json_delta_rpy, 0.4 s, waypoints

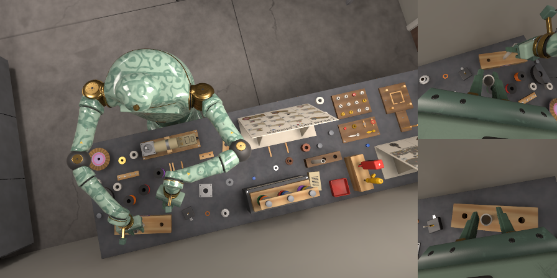R 731 -60 140, 50 18 -84, 33 -95 -1, 40. L 592 101 269, 62 -21 -76, -32 -95 1, 19. Base. Camera 418 273 1405, -12 0 -99, -3 100 1

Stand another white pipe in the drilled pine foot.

{"right": {"position": {"x": -59.3, "y": -26.8, "z": 53.9}, "rotation": {"roll": 0.1, "pitch": 0.1, "yaw": 5.2}, "grip": 0.55}, "left": {"position": {"x": 81.2, "y": -38.7, "z": -77.8}, "rotation": {"roll": 0.2, "pitch": 0.7, "yaw": -0.4}, "grip": 0.00}, "base": {"forward": 0.1, "left": -0.1, "turn_left": 0.0}}
